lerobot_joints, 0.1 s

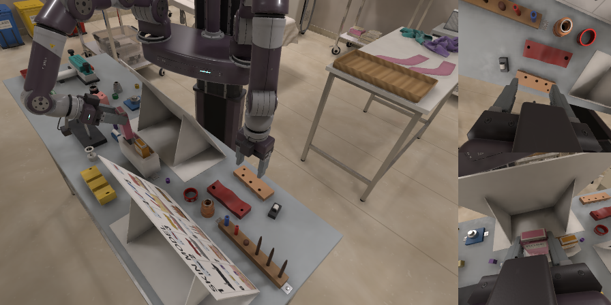R joints 4 61 13 68 -156 -90 13, 395 -117 1061, -71 46 -54, 51 86 6, 49. L joints 24 33 21 107 1 18 -42, 388 333 1025, 0 0 -100, -29 -96 0, 66. Torso joints 872. Base. Camera 934 456 1611, -68 -24 -69, -38 92 6
{"right_j1.pos": 3.6, "right_j2.pos": 61.5, "right_j3.pos": 13.4, "right_j4.pos": 68.4, "right_j5.pos": -155.7, "right_j6.pos": -90.4, "right_j7.pos": 13.0, "right_grip.pos": 53, "left_j1.pos": 24.0, "left_j2.pos": 32.8, "left_j3.pos": 21.1, "left_j4.pos": 107.4, "left_j5.pos": 1.0, "left_j6.pos": 18.4, "left_j7.pos": -41.9, "left_grip.pos": 70, "t1.pos": 872.3, "forward.pos": 0.0, "left.pos": 0.0, "turn_left.pos": 0.0}

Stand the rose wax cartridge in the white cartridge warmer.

{"right_j1.pos": 0.9, "right_j2.pos": 65.0, "right_j3.pos": 11.8, "right_j4.pos": 64.7, "right_j5.pos": -158.8, "right_j6.pos": -93.6, "right_j7.pos": 14.9, "right_grip.pos": 42, "left_j1.pos": 24.0, "left_j2.pos": 32.8, "left_j3.pos": 21.1, "left_j4.pos": 107.4, "left_j5.pos": 1.1, "left_j6.pos": 18.4, "left_j7.pos": -42.0, "left_grip.pos": 70, "t1.pos": 872.4, "forward.pos": 0.0, "left.pos": 0.0, "turn_left.pos": 0.0}
